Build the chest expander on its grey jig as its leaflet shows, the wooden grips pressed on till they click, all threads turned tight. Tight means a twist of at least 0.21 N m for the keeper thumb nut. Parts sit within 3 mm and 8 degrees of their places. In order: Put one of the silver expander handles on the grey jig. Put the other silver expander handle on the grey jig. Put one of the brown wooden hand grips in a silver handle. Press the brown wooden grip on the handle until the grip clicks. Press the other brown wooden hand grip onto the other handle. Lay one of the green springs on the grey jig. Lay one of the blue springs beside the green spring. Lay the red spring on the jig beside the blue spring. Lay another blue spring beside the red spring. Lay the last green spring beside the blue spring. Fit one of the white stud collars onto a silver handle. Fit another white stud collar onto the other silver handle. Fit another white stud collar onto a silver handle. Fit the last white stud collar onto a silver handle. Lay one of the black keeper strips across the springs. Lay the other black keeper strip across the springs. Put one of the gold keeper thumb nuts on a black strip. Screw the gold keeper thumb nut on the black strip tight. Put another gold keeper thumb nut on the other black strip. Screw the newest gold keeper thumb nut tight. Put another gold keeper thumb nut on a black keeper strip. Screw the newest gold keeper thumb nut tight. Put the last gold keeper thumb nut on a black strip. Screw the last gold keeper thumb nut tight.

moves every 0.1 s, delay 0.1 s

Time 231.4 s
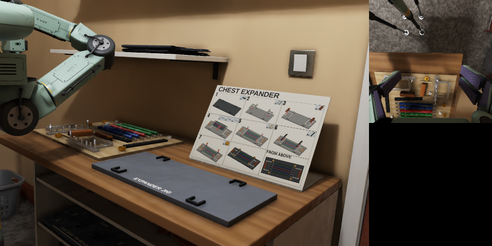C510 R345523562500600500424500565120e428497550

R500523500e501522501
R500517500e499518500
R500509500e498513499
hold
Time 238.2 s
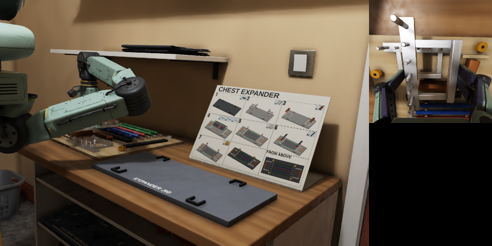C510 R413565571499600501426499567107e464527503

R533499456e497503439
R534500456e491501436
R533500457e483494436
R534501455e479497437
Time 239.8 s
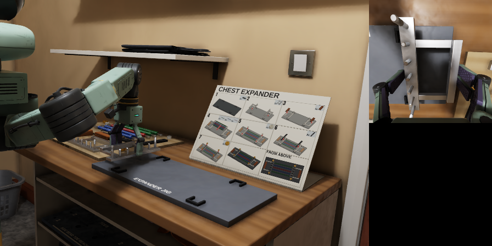C510 R458573516500600500425499566107e441530429

R501498500
R509502499
R517507499
R515509499
R509508499
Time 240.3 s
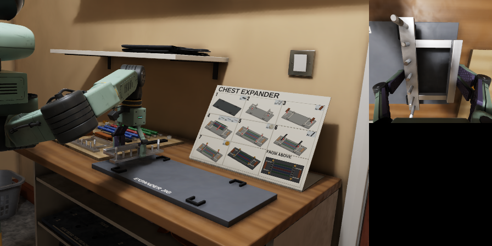C510 R462575516499600500425499566107e442532430

R504507499
R501506500
R501503500
R501500500
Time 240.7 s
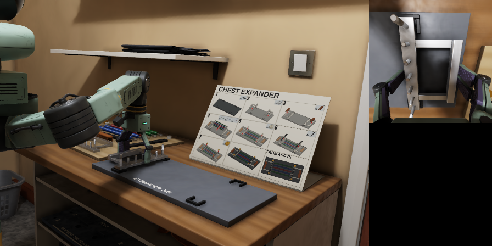C510 R465579516499600500425499566107e443534430

R500500501
R499500502
R497500501
R497500499
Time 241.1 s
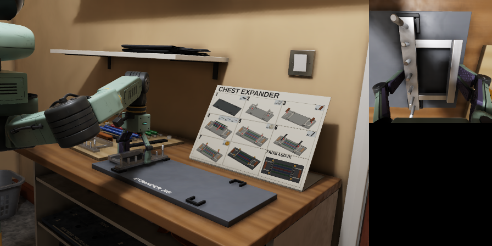C510 R465579516500600500425500566107e443534430

R499499497
R501499497
R501500499
R500500501
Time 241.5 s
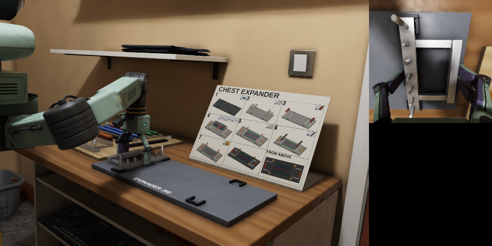C510 R464580516499600500425499566107e443535429

R500500501
hold
hold
R500500500500500499510
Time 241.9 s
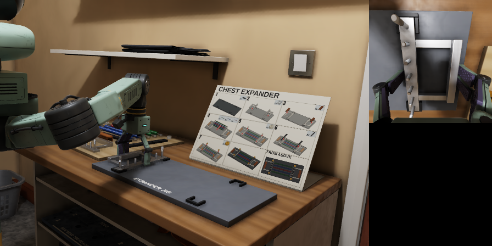C510 R464580516499600500425500566107e443535430

hold
R500500500501500500500
R500498500501501500500
R499487501500504500500
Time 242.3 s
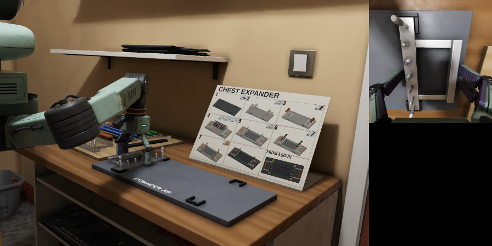C510 R464580516500600500425500566117e443535429

R497476503500508500500
R495473506500513500500e497476507
R492476509500517500500
R489480512500520500500
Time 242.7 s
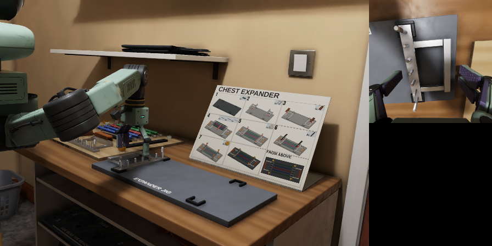C510 R463572517500600500433500574117e442529431

R487486515500519500497
R484491518500519501500
R480495522500519501500e510492515
R478498524500519500500e515499517
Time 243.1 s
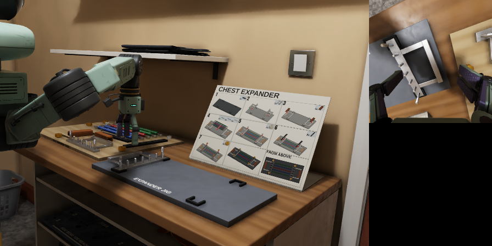C510 R457565523500600500458500591114e441519436

R476499528501519500500e518500522
R473501531500519500500e520499526
R470503533500519500500e522499532
R469504535500519500500e523501536
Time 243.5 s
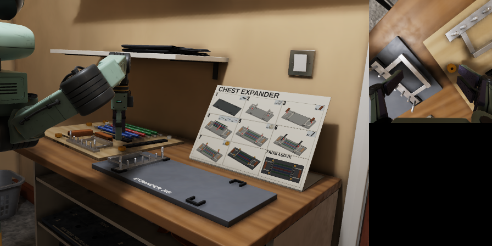C510 R446565535500600500485500599114e448518446

R469504535501519500500e522502539
R472505531501519501500e520505538
R474506529501520501500e518506538
R477507526501520500500e514504535
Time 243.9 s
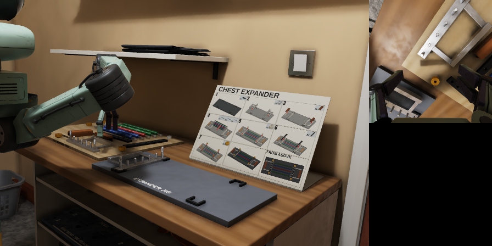C510 R432567549500600500514500599114e457518463

R480507523500519500500e511503532
R483506519500519501500e508503527
R486506516501519501500e507507524
R489506513501519500500e504503518
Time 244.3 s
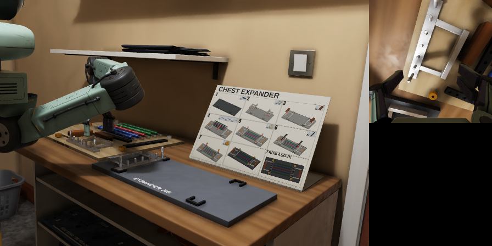C510 R423570559500600499542501591114e461519478

R491506510501519500500e503503515
R494505507500515500500e505508513
R496504504500510500500e504507508
R499502502500506500500e502503502
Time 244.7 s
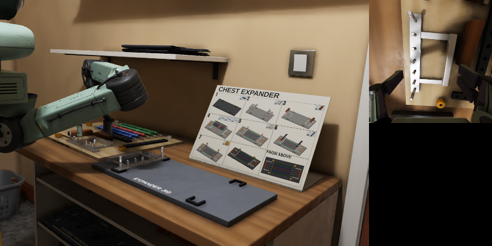C510 R418572563500600500565500576114e463521485

hold
R500500500
hold
R499500500
R497500502
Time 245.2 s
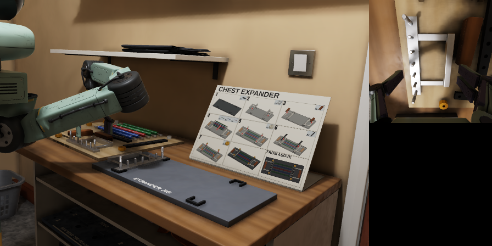C510 R418573564500600500569500573114e463522486

R495500505
R494500506
R495499505501500500500
R497499503
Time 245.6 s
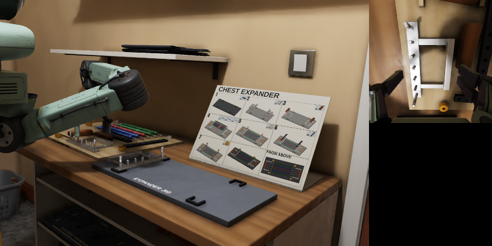C510 R416573565500600500569500573114e463521489

R499500501
hold
hold
R500511500
R500522500500499500500
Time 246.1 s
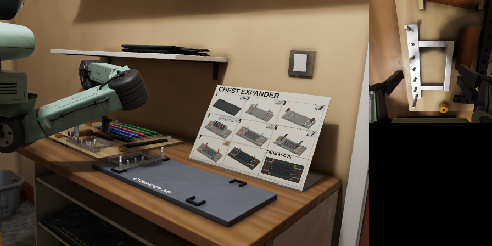C510 R415573566500600500569500573114e463521489

R500521500
R499516500
R500512500499500501479
R500504500499500501500
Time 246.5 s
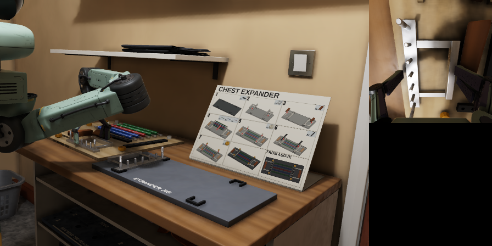C510 R415580566501600501568499573113e464524490

hold
hold
hold
hold
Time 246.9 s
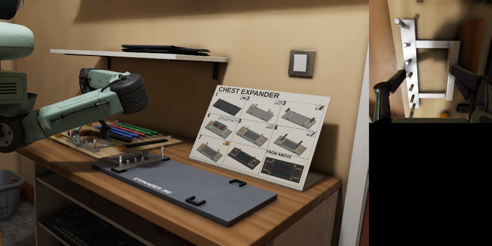C510 R415580566500600501568499573104e464524490

R501504496500501500500
R504498491500503500500
R512492482500507499500
R522485472500511499500
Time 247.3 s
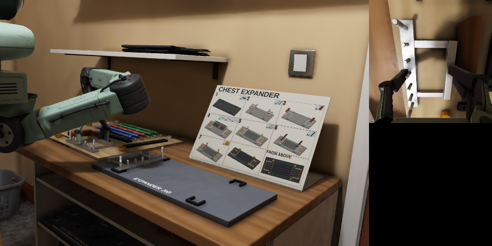C510 R416579565500600500570500572097e464524488

R530479463500514500500
R533481460500515500500
R535485459499515500500
R537487458499514500500
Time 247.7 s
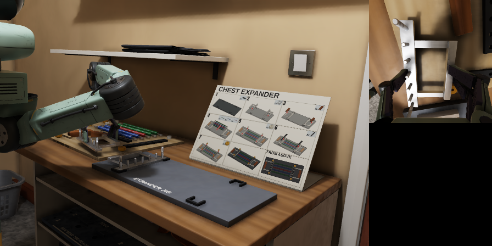C510 R429573551500600501582500557097e461525467

R537488459500514500500
R538489459500515500500e477507456
R539490461499515500500e470492459
R539491461499515500500e469488466
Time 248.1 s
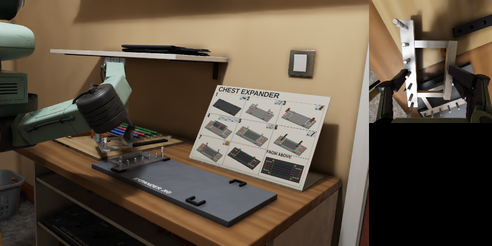C510 R446569534500600501593500537097e453529446

R540492461499515500500e475497471
R540494461500515499500e481505477
R540496462500515499500e482503481
R541497462500515500500e478489485
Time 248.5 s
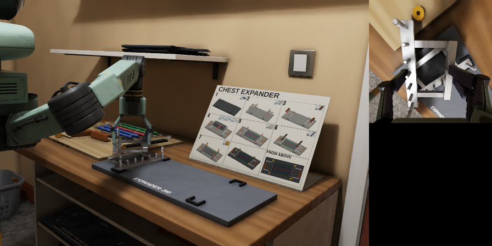C510 R463567518500600500599500516097e443528432

R541497462499515500500e481487489
R541498462499514499500e488495492
R540499464500514499500e494501495
R541500464500515500500e498503497
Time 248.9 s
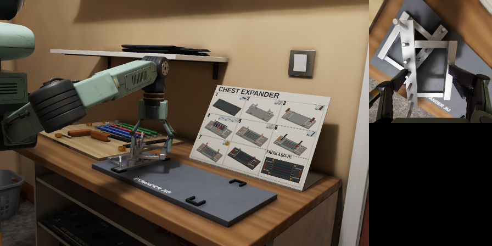C510 R482566502500600500600500494097e436526426

R542501463500515500500e501504499
R542502464500514499500e504503502
R541503465499514499500e506502504
R542503465499515499500e509502507
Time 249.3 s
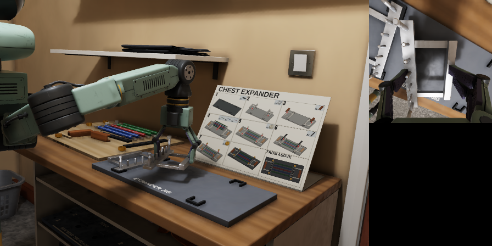C510 R500568486499600501596501472097e436528426

R542503465500515499500e512503509
R543503464500514499500e515504512
R541503466500514499500e516503514
R539503469499514499500
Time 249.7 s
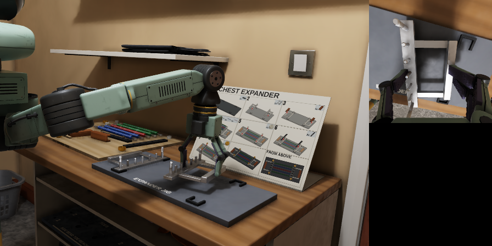C510 R519570471499600500588501452097e441529430

R534502473499513499500
R523501482500510499500
R513499491500506499500
hold
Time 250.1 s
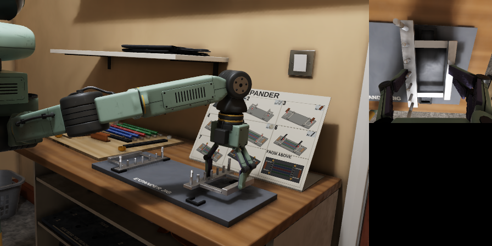C510 R533573460500600500577501436097e448531437

hold
R500497501500500500500
hold
hold
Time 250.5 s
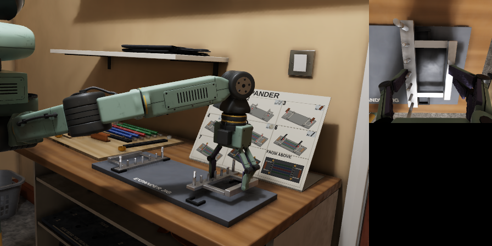C510 R534573459500600500576500435097e449531438

hold
hold
R500497501
hold
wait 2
